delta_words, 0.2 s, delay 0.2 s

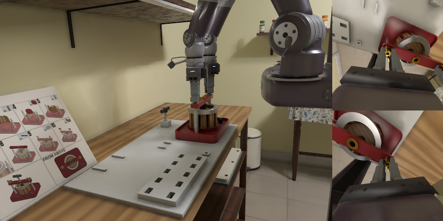R 183 194 1133, 0 100 0, -27 1 96, 17. L 103 194 961, 0 100 0, 27 0 96, 16. Base. Camera 1222, -1 24 97, 100 5 0

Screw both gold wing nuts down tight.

R up 1 cw 16 close 17 L left 1 up 1 cw 16 close 15 B500500500
